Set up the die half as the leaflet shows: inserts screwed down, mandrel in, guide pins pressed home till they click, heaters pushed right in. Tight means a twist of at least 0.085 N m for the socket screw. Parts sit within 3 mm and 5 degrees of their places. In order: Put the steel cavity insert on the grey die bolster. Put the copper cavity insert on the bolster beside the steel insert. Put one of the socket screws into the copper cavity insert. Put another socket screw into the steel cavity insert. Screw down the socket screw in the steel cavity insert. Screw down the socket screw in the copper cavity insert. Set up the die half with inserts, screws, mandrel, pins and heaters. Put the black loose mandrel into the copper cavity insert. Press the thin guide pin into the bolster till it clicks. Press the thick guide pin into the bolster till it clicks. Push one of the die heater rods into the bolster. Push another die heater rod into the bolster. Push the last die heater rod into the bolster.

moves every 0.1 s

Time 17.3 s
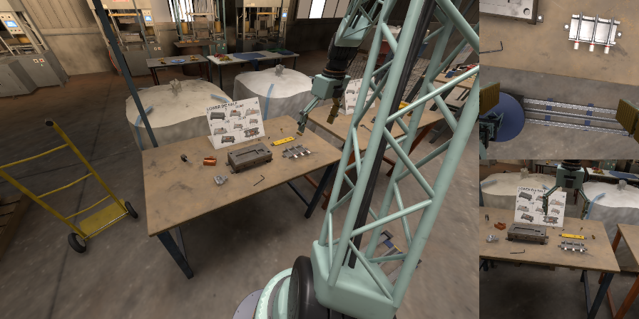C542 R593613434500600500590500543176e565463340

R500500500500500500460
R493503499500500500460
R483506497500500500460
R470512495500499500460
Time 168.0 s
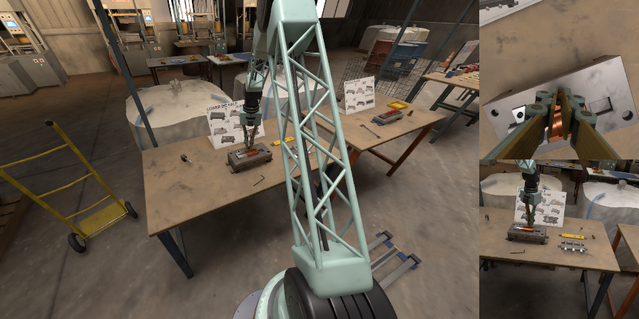C542 R513666469499600500600501493008e525499385

R498500500500486499500
R497501500500468500500
R496500499500459500500
R496500499500457500500
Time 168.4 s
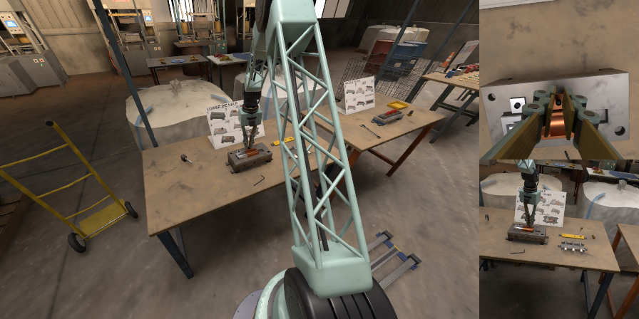C542 R512667469500600500596500528014e524499385

R496500498500457500500
R497500498500457500500
R498499497500460500486
R499500498500475500500
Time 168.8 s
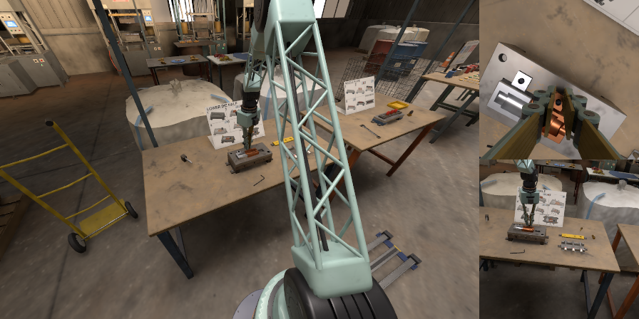C542 R511666468500600500562500579014e523499385

R500500499500494500500
R501501501500517500500
R502501502500534500500
R503501502500542500500
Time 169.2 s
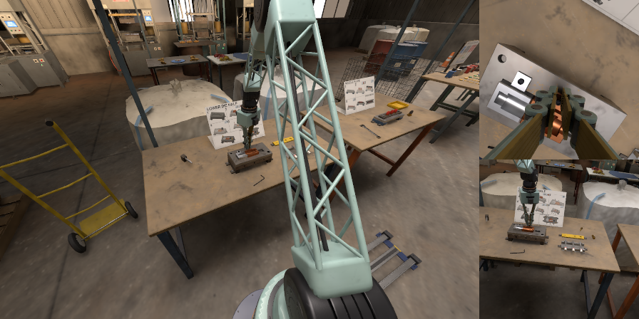C542 R511666468500600500573500568008e524499385

R503501502500543500500
R504501501500543500500
R504501501500543500500
R504501500500538500510
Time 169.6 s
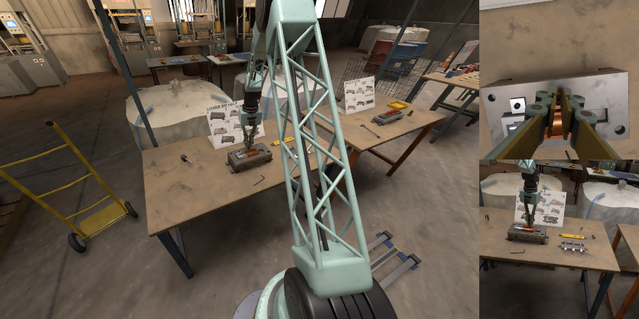C542 R513666469499600500599501512007e525499385

R502501500500523499506
R500501500500503499500
R497500500500480499500
R497499500500464500500
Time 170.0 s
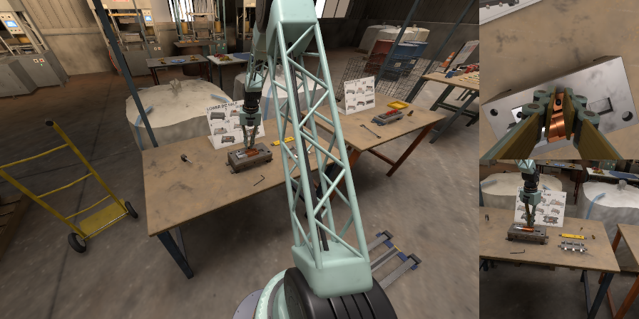C542 R513667469500600500600500503014e524499385

R496499499500458500500
R496500498500457500500
R496500498500457500500
R497500498500457500500
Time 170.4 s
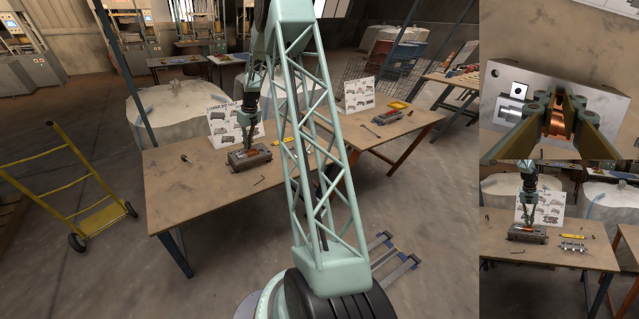C542 R511666468500600500579500561014e524499385

R498500498500464500486
R499500498500481500500
R500500500500501500500
R502500501500523500500
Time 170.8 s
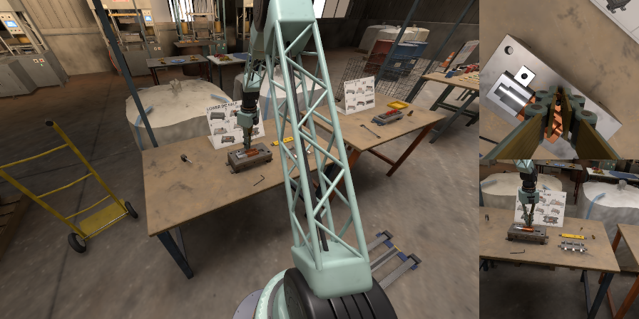C542 R511666468500600500557500582008e523499384

R503500502500537500500
R503500502500542500500
R504500501500543500500
R504500501500543500500
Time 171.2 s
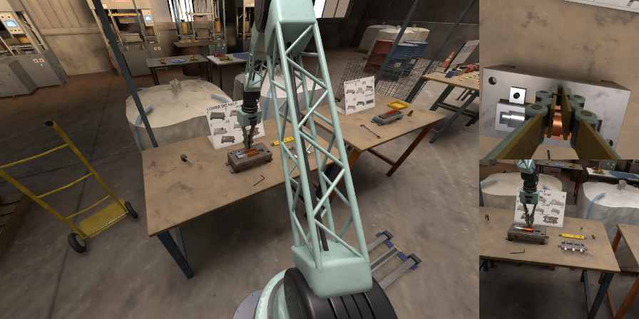C542 R512666469500600500593500538007e524499385

R504500500500543500500
R503500500500535500510
R502500499500518500506
R500500499500496499500
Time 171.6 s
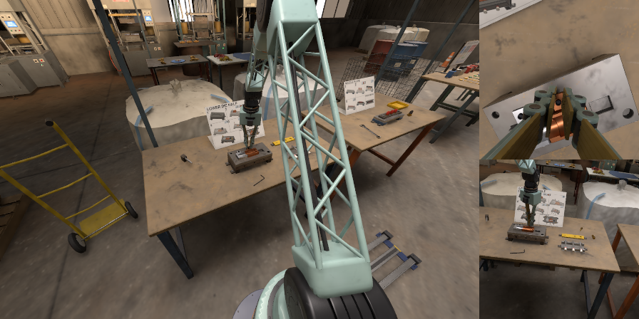C542 R513666469499600500600501491017e525499385

R497501500500474499500
R496500500500461500500
R496500499500457500500
R497500498500457500500
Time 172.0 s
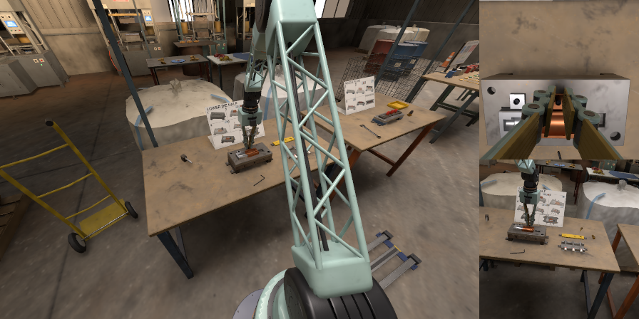C542 R512666469500600500593500538014e524499385

R496500498500458500500
R497500498500458500500
R498500498500468500500
R499500499500485500500
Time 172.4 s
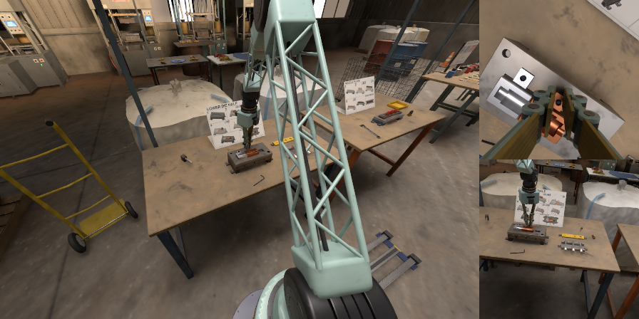C542 R511666468500600500557500582014e523499385

hold
hold
R500500500500501500486
R501500500500504500500
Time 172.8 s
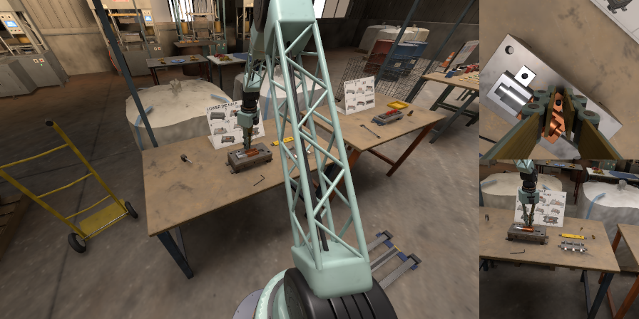C542 R511666468500600500555500584014e523499385

R501500501500518500500
R502500502500533500500
R503500502500541500500
R503500502500543500500
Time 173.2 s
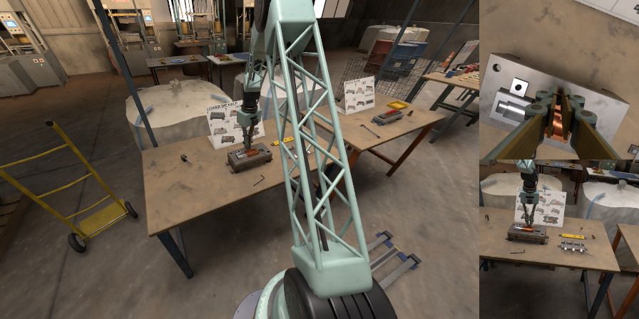C542 R512666468500600500583500556008e524499385

R504500501500543500500
R504500501500543499500
R503500500500538499510
R502500500500522500506
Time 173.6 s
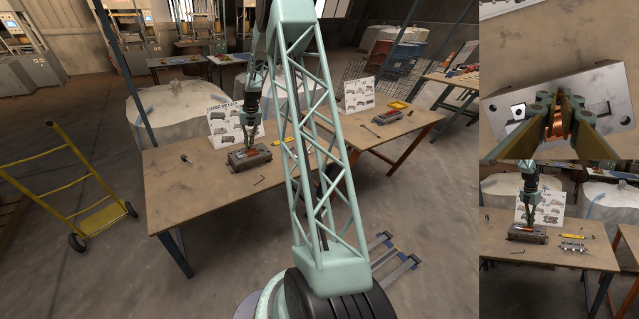C542 R513666469500600500600500498007e525499385

R500500500500503500500
R498501500500480499500
R496501500500464499500
R496500499500458500500
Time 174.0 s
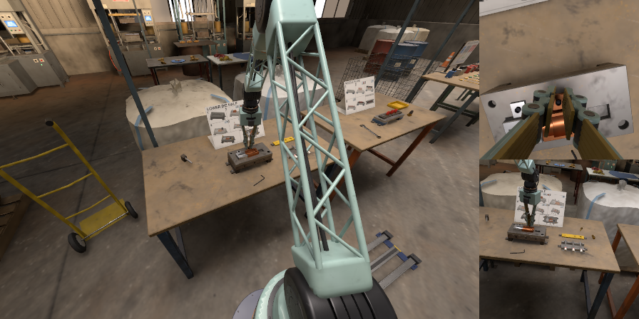C542 R513667469500600500598500518014e524499385

R497500499500457500500
R497500498500457500500
R497499497500457500500
R497500497500464500486
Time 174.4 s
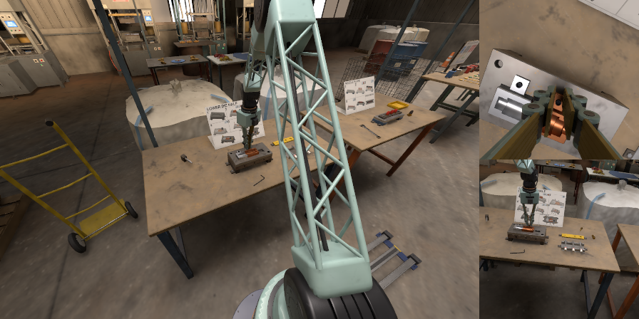C542 R511667468500600500569500573014e523499385

R499500498500481500500
R500500500500501500500
R502500501500522500500
R502500502500537500500
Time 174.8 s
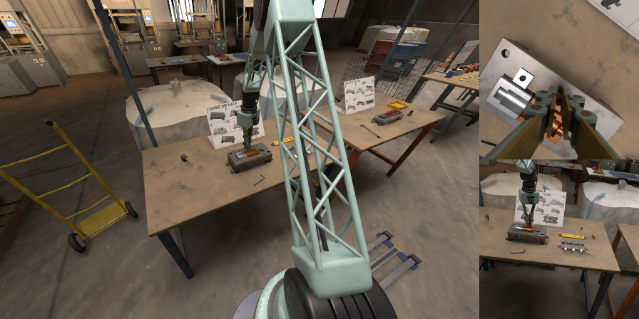C542 R511667468500600500566500575008e523499385

R503500502500543500500
R504500502500543500500
R504500501500543500500
R504500500500543500500
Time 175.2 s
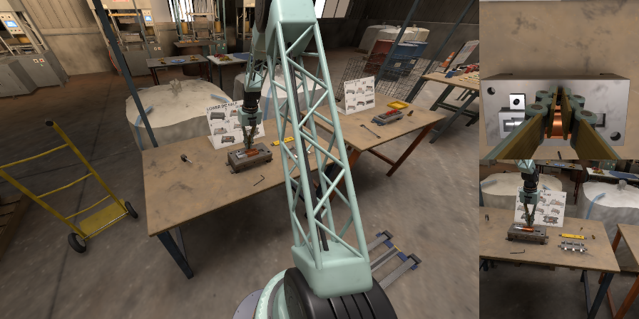C542 R513667469500600500597500522007e524499385

R503500500500534500510
R502500500500518500506
R499500500500496499500
R497501499500474499500
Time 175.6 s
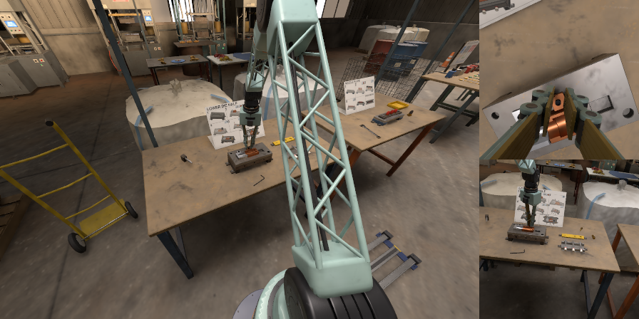C542 R513667469500600500600500495018e525499385

R496500499500461500500
R497500499500457500500
R497500499500457500500
R496500498500457500500
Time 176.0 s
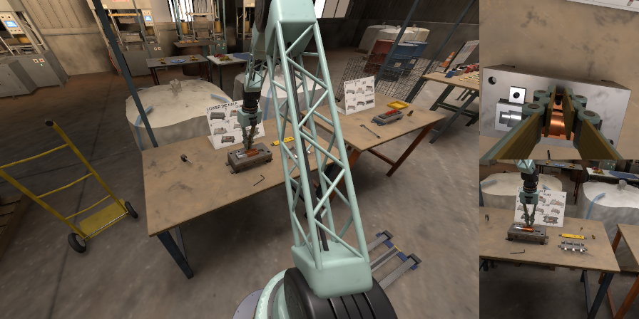C542 R512667468500600500586500552014e524499385

R497500497500457500486
R498500498500468500500
R499500499
R500500500500508500500
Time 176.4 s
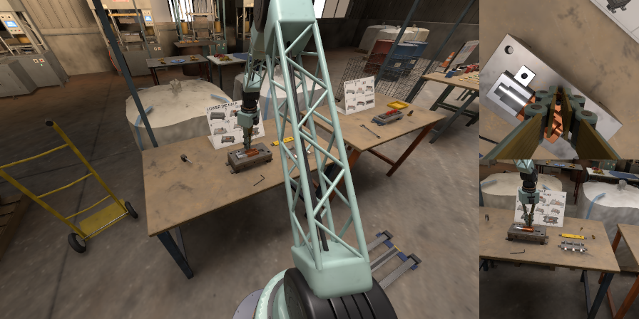C542 R511667468500600500555500584008e523499385

R502500502500528500500
R503500502500540500500
R503500502500543500500
R503500501500542500500
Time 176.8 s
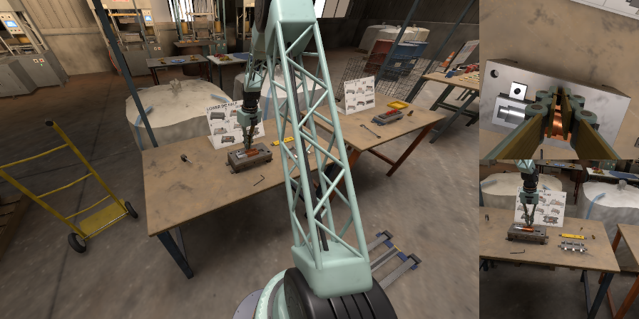C542 R512667469499600500588500548007e524499385

R504500501500543500500
R504500500500543500510
R503500500500529499506
hold
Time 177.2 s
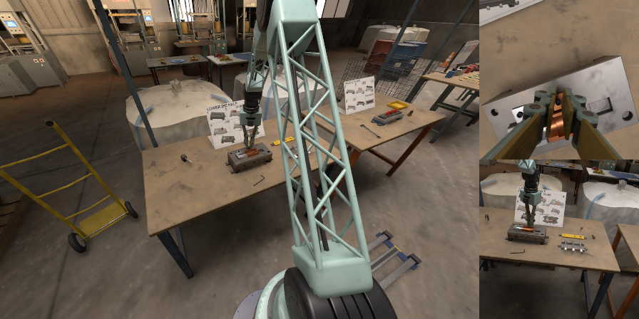C542 R513666469499600500600501493017e525499385

R498501500500489499500
R497501500500470500500
R496500499500459500500
R496500499500457500500
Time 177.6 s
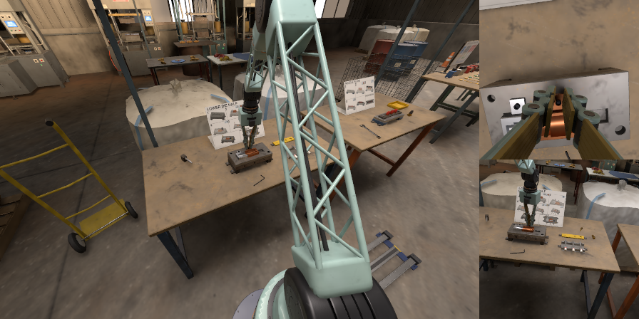C542 R512667469500600500596500527014e524499385

R496499498500457500500
R497500498500457500500
R498500497500459500500
R498500498500473500500
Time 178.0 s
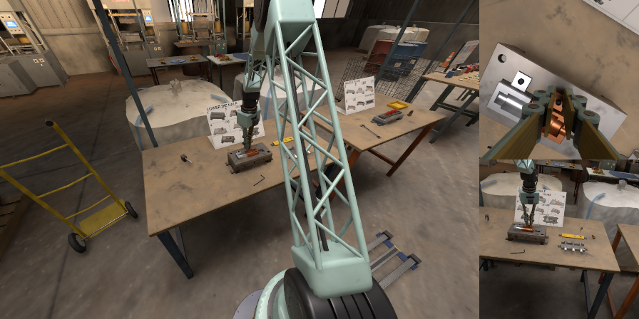C542 R511667468500600500562500578014e523499385

hold
hold
hold
R500500500500501500486
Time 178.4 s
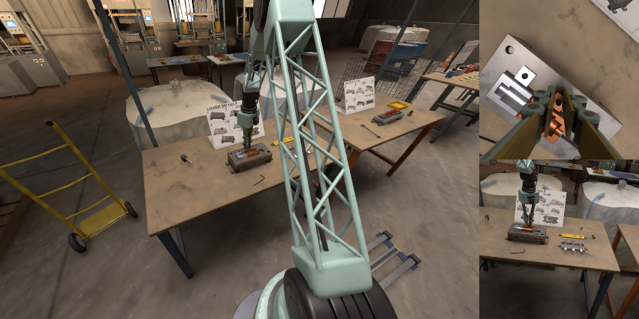C542 R511667468500600500555500584014e523499385

R501500500500503500500
R502500501500517500500
R502500502500533500500
R503500502500542500500
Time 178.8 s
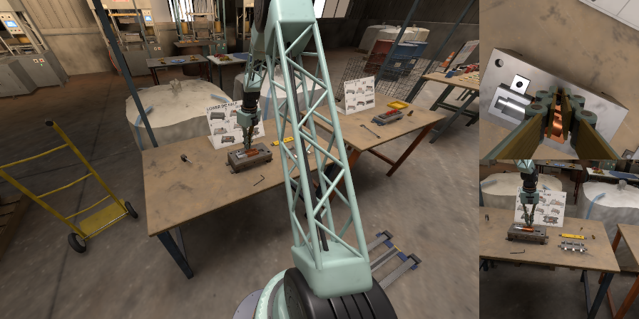C542 R511667468500600500578500562008e524499385

R503500502500543500500
R504500501500543500500
R504500501500543500500
R504500500500538499510
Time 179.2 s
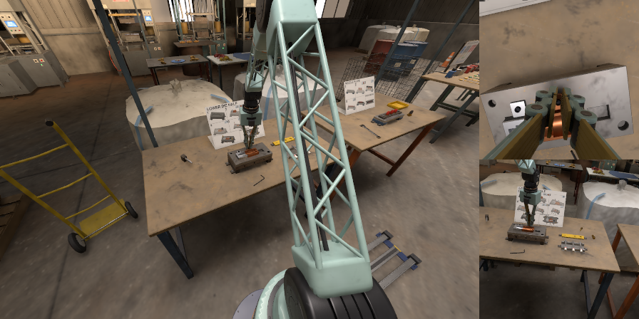C542 R513667469499600500600501504007e525499385

R502500500500522499506
R500500500500503499500
R498501500500480500500
R496500500500464500500
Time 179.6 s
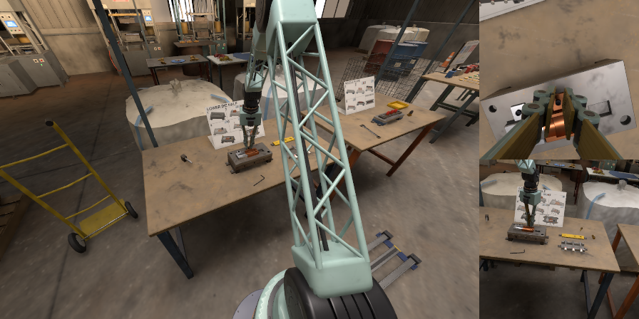C542 R513667469500600500599500510014e525499385

R496500499500457500500
R496500498500457500500
R497500498500457500500
R497500498500458500500
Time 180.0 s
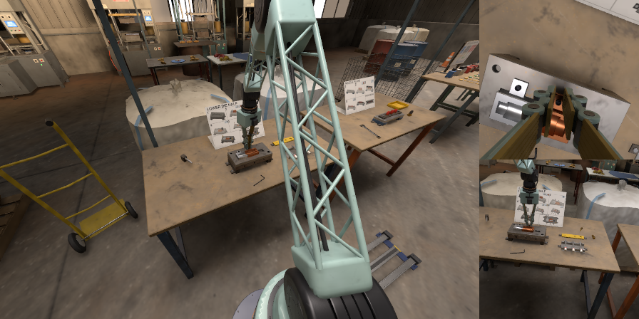C542 R511667468500600500574500567014e524499385

R498500498500464500486
R499500498500480500500
R500500500500501500500
R501500501500523500500
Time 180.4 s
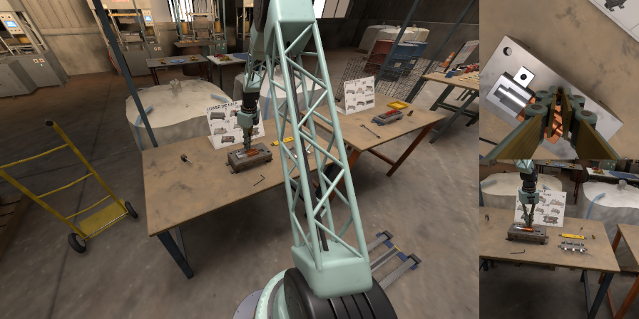C542 R511667468500600500561500579008e523499385

R502500502500537500500
R503500502500542500500
R504500502500543500500
R504500501500543500500
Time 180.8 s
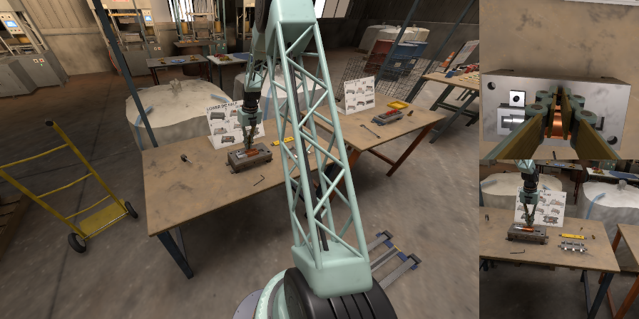C542 R512667469499600500595501530007e524499385

R504500500500543500500
R503500500500534499510
R501500500500518499506
R499500500500496499500
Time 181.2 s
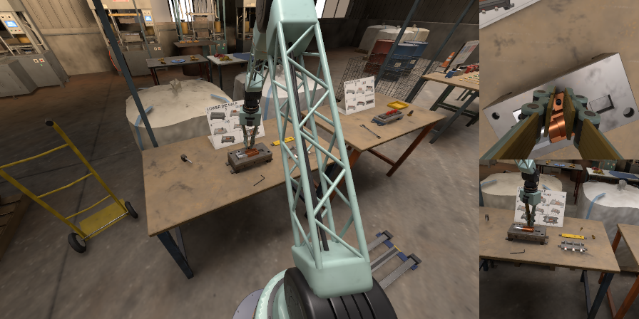C542 R513667469500600500600500491015e525499385

R498501500500474500500
R496500499500461500500
R496499499500457500500
R496500499500457500500
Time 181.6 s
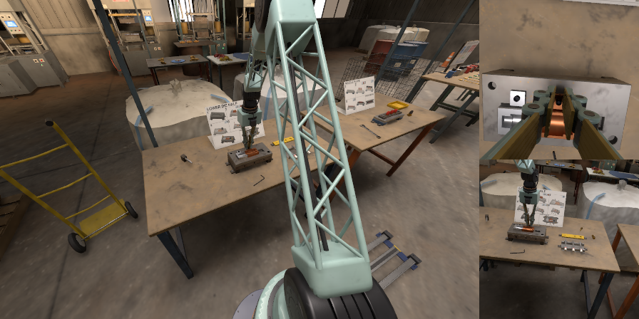C542 R512667469500600500589500545014e524499385

R497500498500457500500
R497500497500457500486
R498499498500468500500
hold
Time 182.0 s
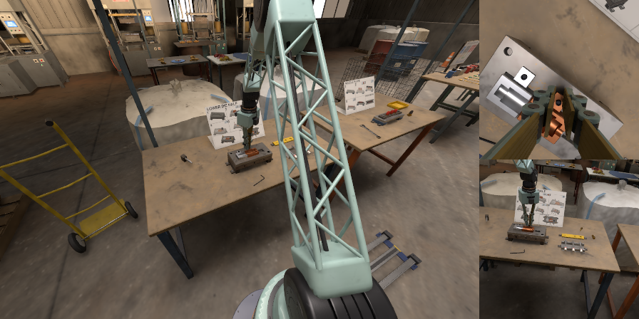C542 R511667468500600500555500583014e523499385

R501501500500508500500
R502501501500528500500
R503500502500539500500
R503500502500542500500
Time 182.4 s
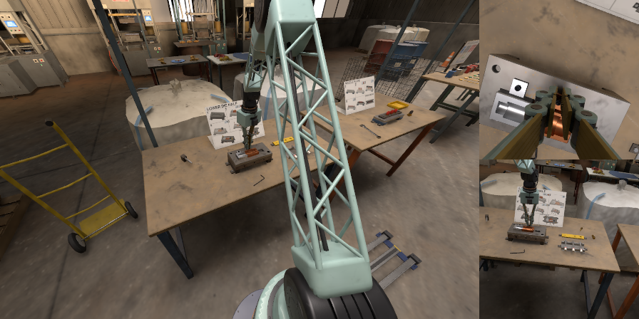C542 R512667468500600500584500554008e524499385

R503500502500543500500
R504500501500543500500
R504500501500542500510
R503500500500529499506
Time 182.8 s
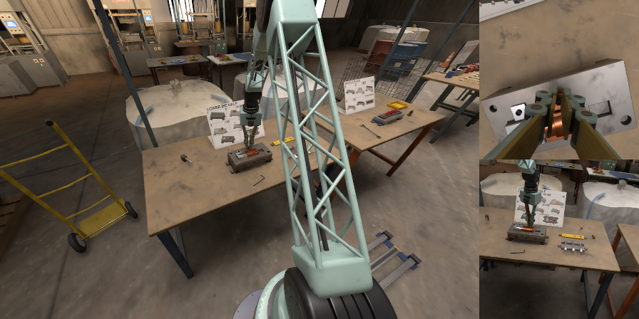C542 R513667469499600500600501496014e525500385

R501500500500512499500
R498501500500489499500
R497500500501469500500
R496500500500459500500
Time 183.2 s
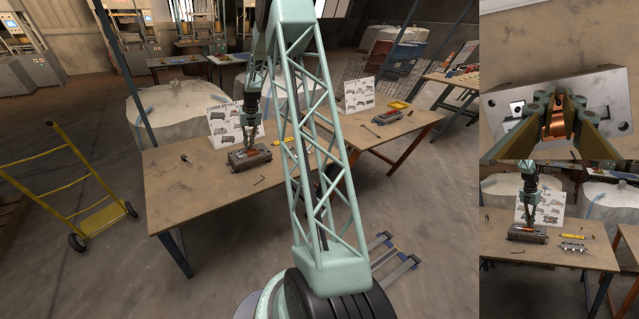C542 R513667469500600500598500520014e525499385

R496499498500457500500
R496500498500457500500
R497500497500457500500
R498500498500460500500
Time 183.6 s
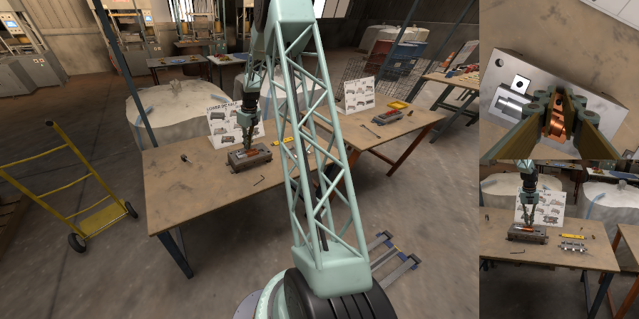C542 R511667468500600500568500574014e523499385

R498500498500473500500
hold
hold
hold
R500500500500500500486
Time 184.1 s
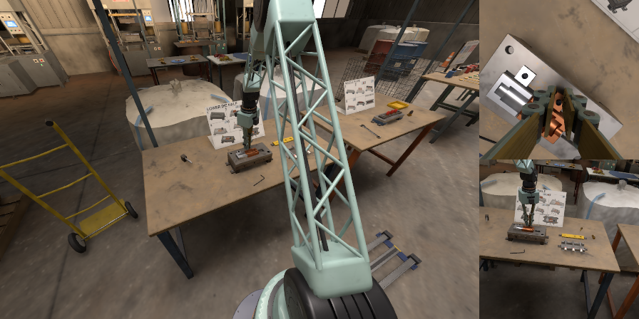C542 R511667468500600500555500584014e523499385

R501500501500503500500
R502500502500518500500
R502500502500533500500
R503501502500541500500
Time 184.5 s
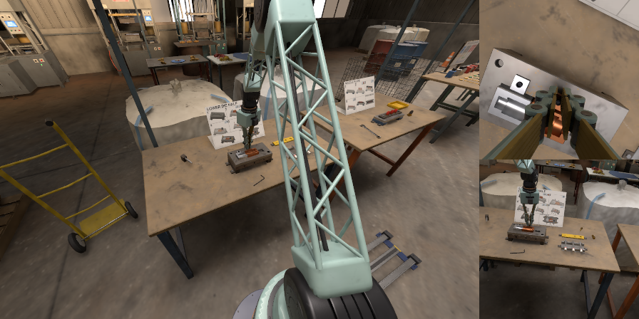C542 R511667468500600500578500562008e523499385

R503501502500543500500
R504501501500543500500
R504501501500543500500
R504501500500538500510
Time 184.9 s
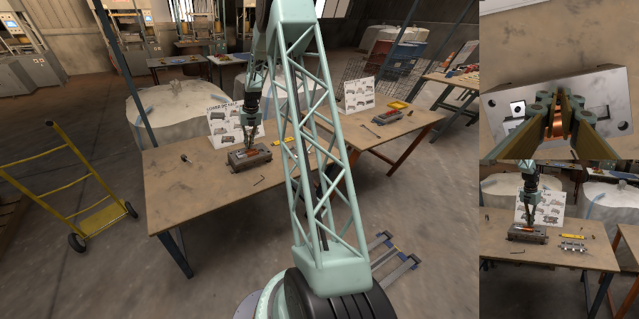C542 R513667469499600500600501504007e525500385

R502501500500523499506
R500501500500503499500
R497500500500480500500
R497499499500464500500
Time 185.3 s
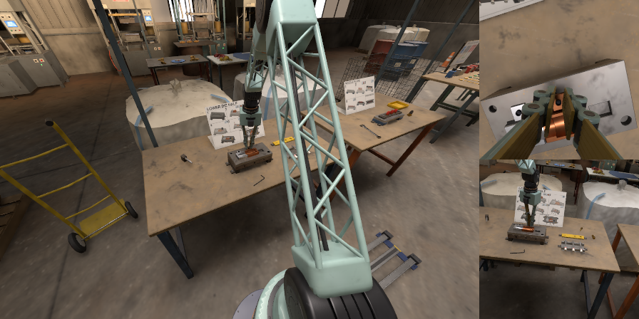C542 R513667469500600500599500510014e525500385

R496499499500457500500
R496500499500457500500
R497500498500457500500
R497500497501458500500
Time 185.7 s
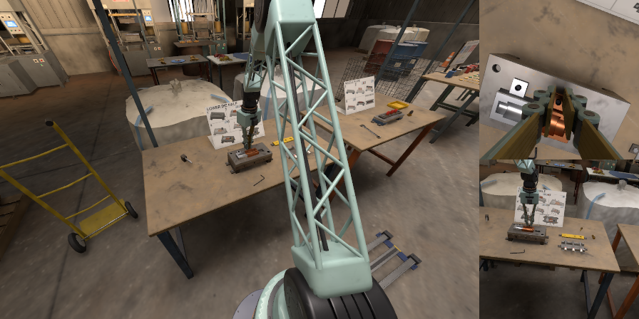C542 R511667468500600500574500567014e524499385

R497500498501464500486
R499500499500480500500
R500500500499501500500
R502500501499523500500
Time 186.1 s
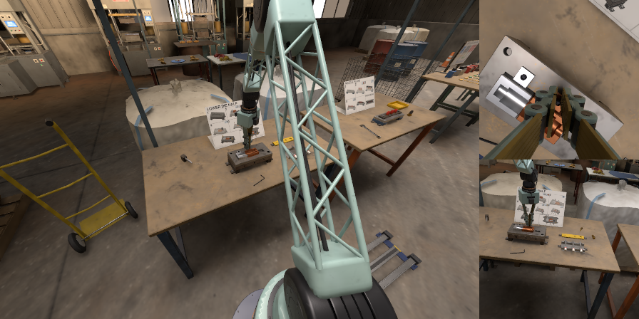C542 R511667468500600500560500580008e523499385

R503500502500537500500
R504500502500543500500
R504500501500544500500
R504500501500544500500
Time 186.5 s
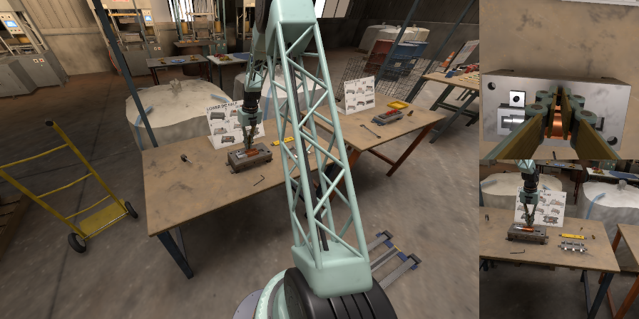C542 R512667469499600500595501530007e524500385

R504500500500543499500
R503500499500534499510
R502500499500518499506
R500500499500496500500
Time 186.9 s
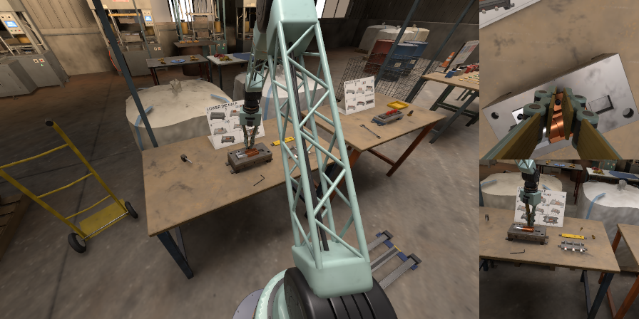C542 R514667469500600500600500492014e525499385

R497501500500475500500
R496501500500462499500
R496500499500457499500
R496500498500456500500
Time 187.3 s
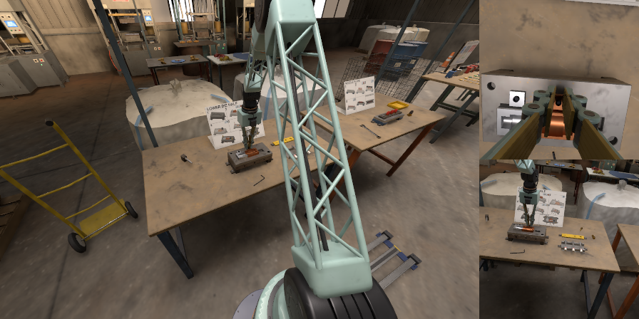C542 R512667469500600500589500545014e524499385

R497499498500457500500
R497500497500458500486
R498500498500469500500
R499500499500486500500
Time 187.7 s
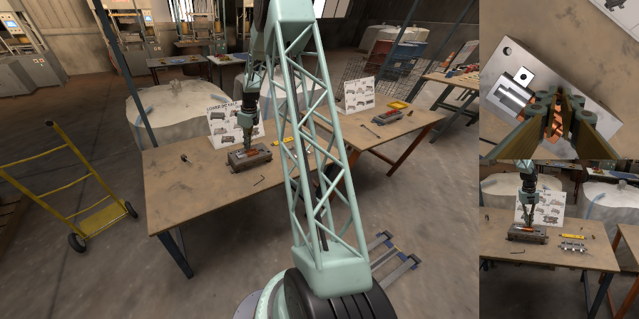C542 R511667468500600500555500583008e523499385

R500500500500508500500
R502500502500528500500
R503500502500540500500
R503500502500543500500
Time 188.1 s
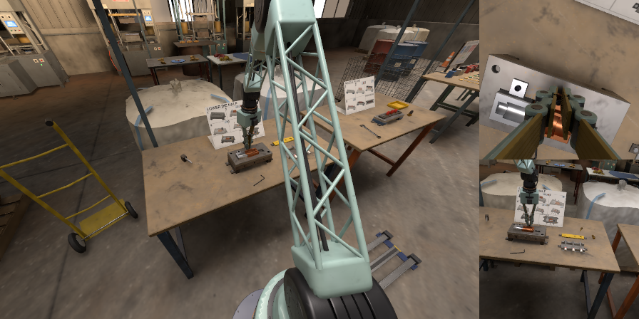C542 R512667468500600500584500554007e524499385

R503500502500543500500
R504500501500543500500
R504500500500542500510
R503500500500529500506
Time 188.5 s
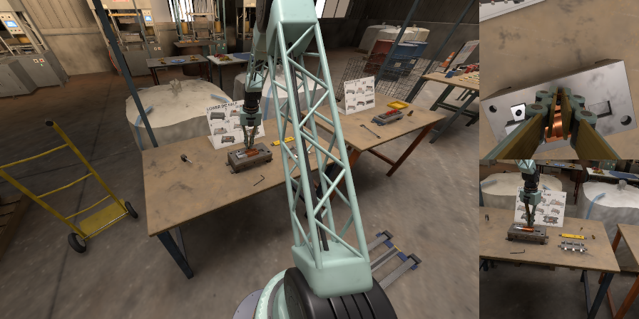C542 R513667469499600500600501496008e525499385

hold
R499501500500489499500
R497501500500469499500
R495500499500459500500
